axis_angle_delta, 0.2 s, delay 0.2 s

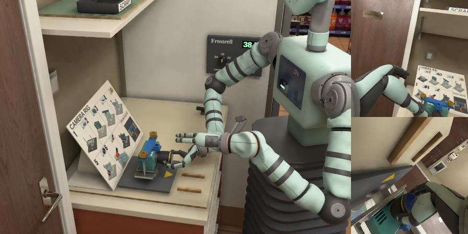R 484 -96 102, 93 -37 1, 37 90 -22, 44, tips 14 12 104, 19 69 106, 4 68 106. L 434 88 295, 26 -86 -45, -95 -16 -25, 81, tips 13 10 103, 18 -89 104, 3 -89 105. Base. Camera 695 1131 952, -17 -86 -48, -98 20 -1

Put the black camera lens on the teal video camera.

right position: 0.1 -0.1 0.1; rotation: -0.93 0.38 -0.01 27.3; gripper: 5.2; thumb: -0.1 -0.6 0.0; index: 0.0 0.7 0.0; middle: 0.0 0.7 0.0
left position: 0.0 0.0 0.0
